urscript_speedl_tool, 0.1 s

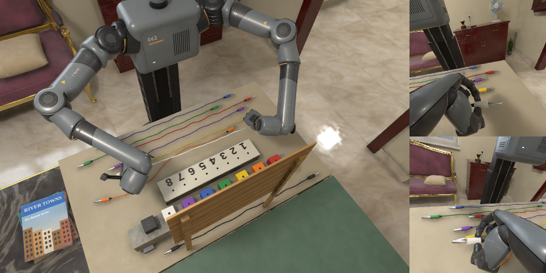R -288 985 416, -43 90 -4, 10 9 99, 2, tips 17 32 108, 25 57 109, 6 44 66, -13 42 59. L 269 987 669, 36 91 22, 65 -8 -75, 2, tips 17 -31 107, 25 -56 109, 6 -44 66, -13 -42 59. Base. Camera 1896, 3 86 52, 100 -3 0

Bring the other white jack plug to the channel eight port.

speedl(in_tool([0.033, -0.009, -0.074, 0.00, 0.00, 0.00]), a=5) # right
rq_move(254) # right
set_thumb([0.000, 0.000, 0.000]) # right
set_index([0.000, 0.000, 0.000]) # right
set_middle([0.000, 0.000, 0.000]) # right
set_ring([0.000, 0.000, 0.000]) # right
speedl(in_tool([0.044, 0.011, -0.077, 0.00, 0.00, 0.00]), a=5) # left
rq_move(255) # left
set_thumb([0.000, 0.000, 0.000]) # left
set_index([0.000, 0.000, 0.000]) # left
set_middle([0.000, 0.000, 0.000]) # left
set_ring([0.000, 0.000, 0.000]) # left
set_base([0.000, 0.000, 0.00])
